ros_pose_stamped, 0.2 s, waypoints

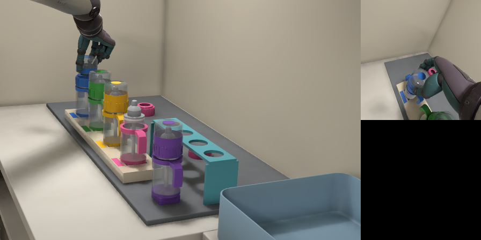R 546 206 981, -13 33 -94, 76 64 12, 47, tips 15 14 124, 24 76 125, 6 77 125, -10 43 56, -22 42 51. Base. Camera 102 -1340 1315, 41 87 -29, 91 -41 4
pose: {position: {x: 0.5465, y: 0.2057, z: 0.9811}, orientation: {x: -0.408, y: -0.895, z: -0.125, w: 0.129}}
gripper: {position: 0.0472}
thumb: {thumb_x: 0.0152, thumb_y: 0.0144, thumb_z: 0.1243}
index: {index_x: 0.0242, index_y: 0.0765, index_z: 0.1252}
middle: {middle_x: 0.0062, middle_y: 0.0767, middle_z: 0.1252}
ring: {ring_x: -0.0099, ring_y: 0.0432, ring_z: 0.0558}
little: {little_x: -0.0218, little_y: 0.0417, little_z: 0.0507}
base: {forward: 0.0000, left: 0.0000, turn_left: 0.000}

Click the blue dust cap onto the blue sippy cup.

pose: {position: {x: 0.5448, y: 0.2072, z: 0.9742}, orientation: {x: -0.412, y: -0.898, z: -0.111, w: 0.103}}
gripper: {position: 0.0324}
thumb: {thumb_x: 0.0174, thumb_y: 0.0441, thumb_z: 0.1173}
index: {index_x: 0.0226, index_y: 0.0617, index_z: 0.1224}
middle: {middle_x: 0.0060, middle_y: 0.0615, middle_z: 0.1210}
ring: {ring_x: -0.0101, ring_y: 0.0434, ring_z: 0.0556}
little: {little_x: -0.0211, little_y: 0.0410, little_z: 0.0513}
base: {forward: -0.0001, left: 0.0001, turn_left: 0.000}
